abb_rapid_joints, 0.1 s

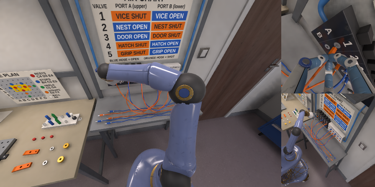R joints -156 -24 -106 95 -71 56 133, 606 214 253, 75 -2 -66, 31 -87 38, 2, tips 0 -7 146, 7 5 147, -8 7 147. Torso joints 424. Base. Head -10 41. Camera 23 136 617, 74 -13 -66, -18 -98 0
MoveAbsJ [-155.6,-24.1,-106.5,94.8,-71.0,55.9,133.4], vmax, fine, tool0;
g_MoveTo 1.8;
Set_thumb [0.0,-7.2,146.5];
Set_index [7.4,4.9,146.7];
Set_middle [-8.1,6.8,147.1];
Set_torso [424.5];
Set_base [0.0,0.0,0.0];
Set_head [-10.1,41.1];

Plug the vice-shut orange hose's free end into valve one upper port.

MoveAbsJ [-156.3,-24.7,-106.9,94.1,-71.4,56.2,133.2], vmax, fine, tool0;
g_MoveTo 0.0;
Set_thumb [0.0,3.2,140.7];
Set_index [7.4,4.3,146.7];
Set_middle [5.4,-3.3,138.3];
Set_base [-0.1,0.0,0.0];
